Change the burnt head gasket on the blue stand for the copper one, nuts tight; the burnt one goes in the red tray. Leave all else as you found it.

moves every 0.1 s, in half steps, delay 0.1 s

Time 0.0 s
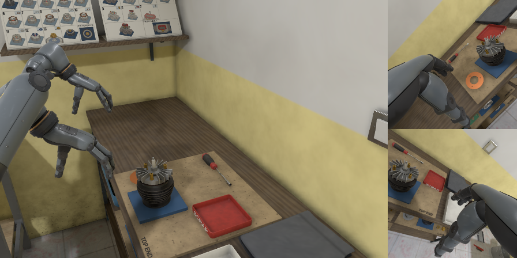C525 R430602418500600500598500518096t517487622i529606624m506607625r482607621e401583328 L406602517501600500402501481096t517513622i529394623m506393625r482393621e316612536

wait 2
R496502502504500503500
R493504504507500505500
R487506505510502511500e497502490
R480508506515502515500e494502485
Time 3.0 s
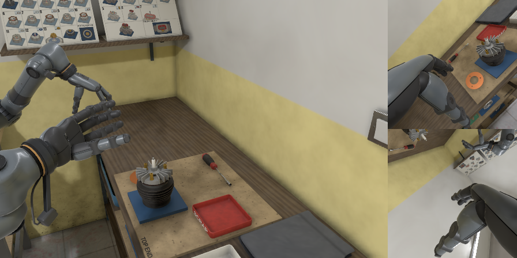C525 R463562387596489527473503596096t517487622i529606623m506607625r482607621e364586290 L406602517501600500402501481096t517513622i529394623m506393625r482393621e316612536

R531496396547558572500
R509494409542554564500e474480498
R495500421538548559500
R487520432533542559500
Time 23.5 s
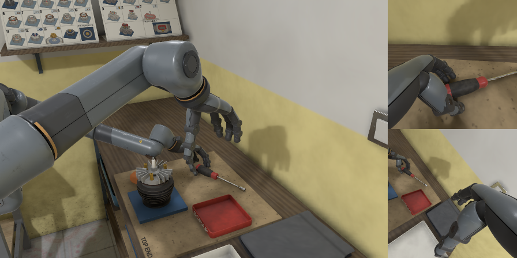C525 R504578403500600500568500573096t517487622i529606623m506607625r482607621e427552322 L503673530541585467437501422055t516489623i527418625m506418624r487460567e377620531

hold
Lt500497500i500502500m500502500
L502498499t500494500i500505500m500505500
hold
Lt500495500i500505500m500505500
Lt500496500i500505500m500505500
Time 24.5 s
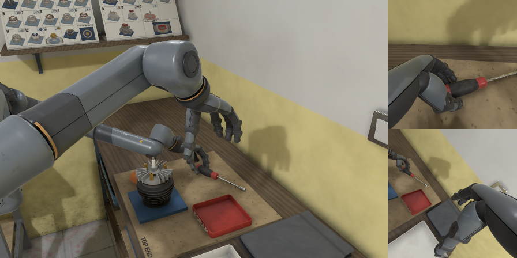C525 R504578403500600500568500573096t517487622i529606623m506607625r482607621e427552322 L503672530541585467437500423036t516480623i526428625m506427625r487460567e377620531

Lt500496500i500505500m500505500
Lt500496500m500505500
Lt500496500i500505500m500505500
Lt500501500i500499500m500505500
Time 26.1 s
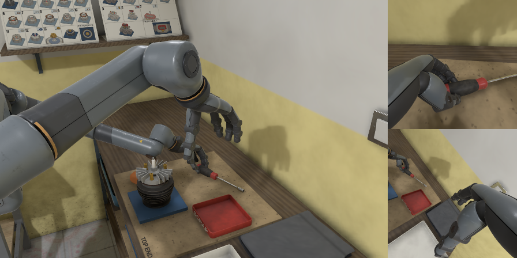C525 R504578403500600500568500573096t517487622i529606623m506607625r482607621e427552322 L503672530541585467437500422020t515473623i525434625m506438625r487459560e377620531

L500428500
L500428500r500499499
L500428500e500466522
L500434500
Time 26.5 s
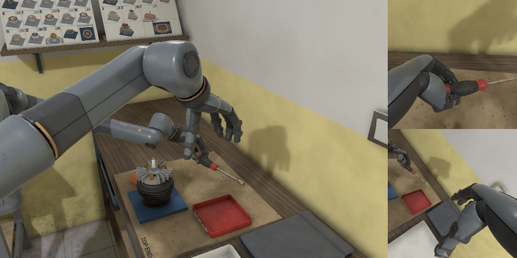C525 R504578403500600500568500573096t517487622i529606623m506607625r482607621e427552322 L503659530541585467437501422020t515473623i525434625m506438625r487458557e377615535

L498460501
hold
hold
L500500500
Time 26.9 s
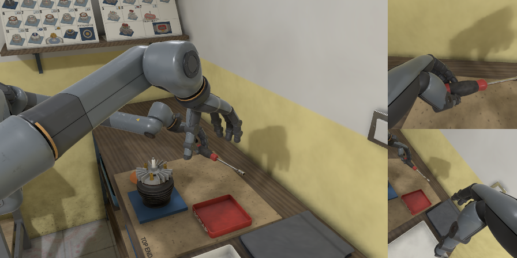C525 R504578403500600500568500573096t517487622i529606623m506607625r482607621e427552322 L503650530541585467437501422020t515473623i525434625m506438625r487458557e377611537

L499492498500502500500
L485452492512508505500t507462483r500499499
L469406485523514510500
L462384479529516512500
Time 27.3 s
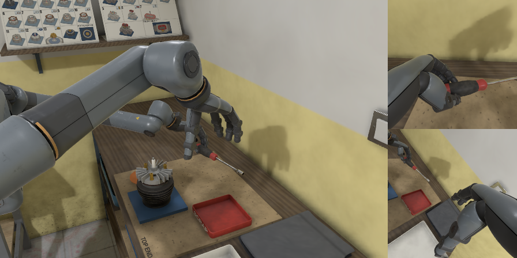C525 R504578403500600500568500573096t517487622i529606623m506607625r482607621e427552322 L501646529539587469435502424020t515473623i525434625m506438625r486457557e376609539

L461384478529516512500e496432527
L462384479529518512500
L463386481530518514500
L463386477530518514500
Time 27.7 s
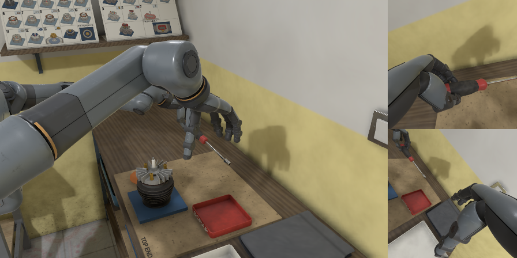C525 R504578403500600500568500573096t517487622i529606623m506607625r482607621e427552322 L493622525528595485426512434020t516473623i525434625m506438625r486457556e375595544

L461390473530518514500
L455402462533518515500e513436502
L451416449538520516500e515438499
L448434435544524520500e520446492
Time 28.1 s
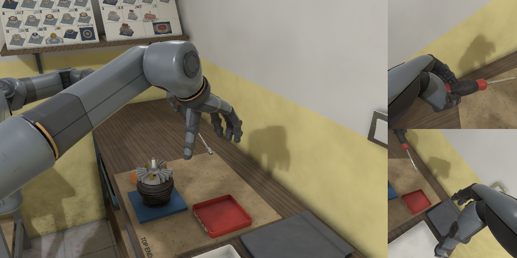C525 R504578403500600500568500573096t517487622i529606623m506607625r482607621e427552322 L484600520518598505417518448020t516473623i525434625m506438625r486457556e376582546

L445448421550528521500e528448485
L440460412553530524500
L441468414551528523500
L457492435536520517500
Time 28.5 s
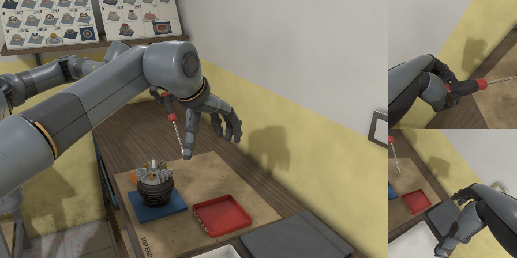C525 R504578403500600500568500573096t517487622i529606623m506607625r482607621e427552322 L471588505508592538406520472020t516473623i525434625m506438625r486457556e382571543

L474516464519512510500
L488518486507506505500
Lt508462484i498522492
hold
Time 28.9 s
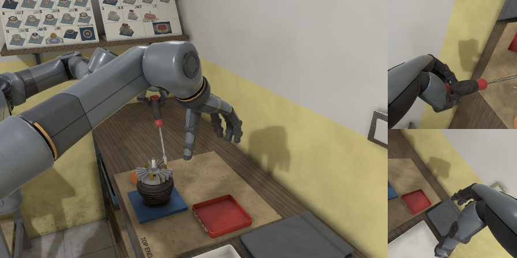C525 R504578403500600500568500573096t517487622i529606623m506607625r482607621e427552322 L465588496506584554402516486020t516473623i525434625m506438625r486457556e386569540

hold
L501500497
hold
L497502506
